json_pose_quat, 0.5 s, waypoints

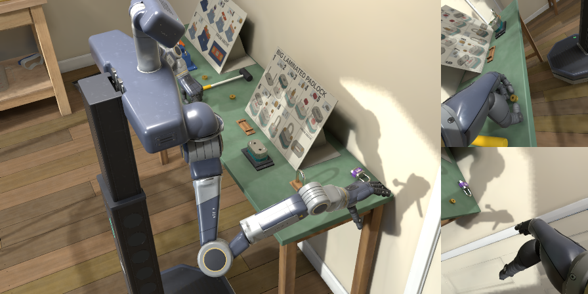R 496 -432 184, 50 -29 -82, 84 39 37, 96, tips 15 -12 123, 21 106 124, 4 106 125, -13 107 122, -28 104 102. L 326 530 -4, 0 0 -100, -34 94 0, 15, tips 17 -26 106, 17 -68 108, 6 -43 75, -10 -40 66, -21 -39 59. Base. Camera -299 -1254 1346, 30 71 -64, 90 -42 -5
{"right": {"position": [0.496, -0.432, 0.184], "rotation": [0.299, 0.550, 0.779, 0.027], "gripper": 0.096, "thumb": [0.015, -0.012, 0.123], "index": [0.021, 0.106, 0.124], "middle": [0.004, 0.106, 0.125], "ring": [-0.013, 0.107, 0.122], "little": [-0.028, 0.104, 0.102]}, "left": {"position": [0.326, 0.530, -0.004], "rotation": [0.002, -0.172, 0.985, -0.001], "gripper": 0.015, "thumb": [0.017, -0.026, 0.106], "index": [0.017, -0.068, 0.108], "middle": [0.006, -0.043, 0.075], "ring": [-0.010, -0.040, 0.066], "little": [-0.021, -0.039, 0.059]}, "base": [0.000, 0.000, 0.000]}

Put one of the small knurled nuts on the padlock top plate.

{"left": {"gripper": 0.005, "thumb": [0.017, -0.031, 0.106], "index": [0.019, -0.059, 0.108], "middle": [0.007, -0.044, 0.074]}}
